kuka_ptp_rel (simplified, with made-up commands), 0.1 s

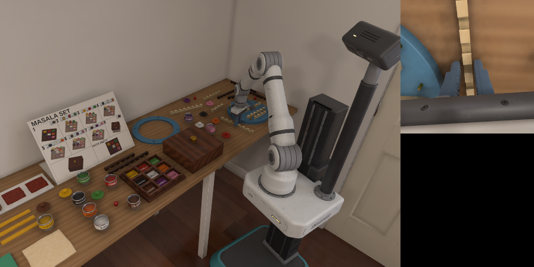R joints 112 40 101 0 40 141, -148 -509 879, 0 0 -100, 96 29 0, 19. Torso joints 509. Base. Camera 916 570 1859, -48 -66 -58, -82 57 5

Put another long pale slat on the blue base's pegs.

PTP_REL {A1 -0.01, A2 -0.01, A3 0.05, A4 0.00, A5 -0.04, A6 0.01}
